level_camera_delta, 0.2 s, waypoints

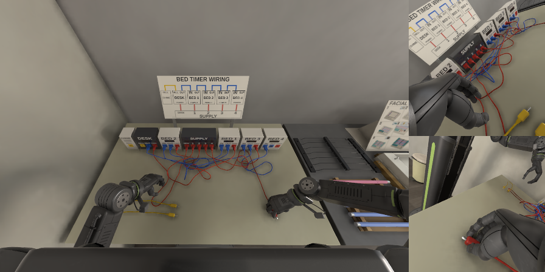R 313 690 123, 2 99 -14, -99 0 -13, 8, tips 13 27 105, 25 46 105, 4 49 105, -11 46 103, -23 44 92. L -191 584 194, 13 99 -4, -34 0 -94, 28, tips 13 -19 104, 17 -60 105, 3 -59 105, -11 -60 102, -23 -62 91. Base. Head 0 50. Camera 704, 0 77 64, 100 0 0

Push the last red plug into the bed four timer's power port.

R500494500500500500492t504532485i492485493m500491496r501495498l500500500 L500500500500500500499t500500500i500500500m500500499 B500500500 E500500
